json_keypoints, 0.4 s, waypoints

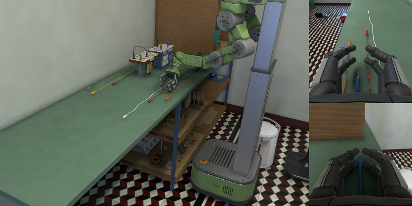R 372 -335 27, -3 -96 -28, -100 3 0, 6, tips 18 -10 146, 18 12 146, -18 13 147, -18 -16 148. L 397 304 51, -1 87 -49, 100 0 -2, 22, tips 18 19 147, 18 -19 146, -18 -19 147, -18 19 147. Base. Camera -276 1800 742, 40 -80 -44, -89 -46 3
{"right": {"points": [375.8, -219.6, 60.7, 385.1, -335.0, 26.6, 359.3, -334.2, 26.5], "thumb": [18.4, -10.0, 146.5], "index": [18.4, 11.9, 146.3], "middle": [-18.4, 12.7, 147.0], "ring": [-18.4, -15.9, 147.7]}, "left": {"points": [398.9, 199.2, 109.2, 418.1, 304.1, 50.4, 376.4, 304.0, 51.2], "thumb": [18.3, 19.0, 146.8], "index": [18.4, -18.7, 146.4], "middle": [-18.4, -19.2, 146.7], "ring": [-18.4, 18.8, 146.7]}, "base": [0.0, 0.0, 0.000]}

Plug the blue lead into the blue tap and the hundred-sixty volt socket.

{"right": {"points": [374.2, -220.5, 58.3, 380.4, -335.7, 23.6, 359.9, -335.0, 23.7], "thumb": [18.4, -7.2, 146.5], "index": [18.4, 8.2, 146.4], "middle": [-18.4, 9.9, 146.9], "ring": [-18.4, -9.7, 146.9]}, "left": {"points": [398.8, 199.0, 109.3, 418.2, 303.9, 50.6, 376.1, 303.8, 51.4], "thumb": [18.3, 19.4, 146.8], "index": [18.4, -18.8, 146.3], "middle": [-18.4, -19.3, 146.7], "ring": [-18.4, 18.6, 146.5]}}
